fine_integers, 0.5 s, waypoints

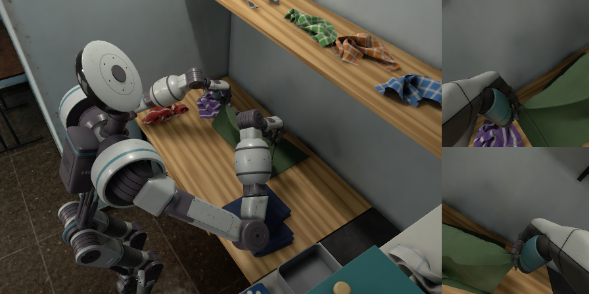R 738 -148 1071, 20 -1 -98, 98 -2 20, 0, tips 21 52 151, 30 72 154, 5 70 154. L 753 274 993, 21 0 -98, -98 2 -21, 0, tips 23 -50 152, 30 -69 154, 7 -66 152. Base. Camera -124 -1005 2212, 39 58 -71, 84 -54 2
73785,-14844,107113,21395,20903,2069,0,2109,5243,15124,2951,7169,15424,538,7033,15369,75334,27418,99298,-20905,21225,-2242,0,2277,-5044,15151,3037,-6936,15405,654,-6614,15236,0,0,0

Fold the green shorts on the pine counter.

73593,-14850,107295,21383,20890,2093,0,2505,7595,14099,2879,5358,14699,636,6243,15003,75156,27412,99471,-20888,21216,-2258,0,2514,-7438,14081,2914,-5040,14593,675,-6055,14955,0,0,0
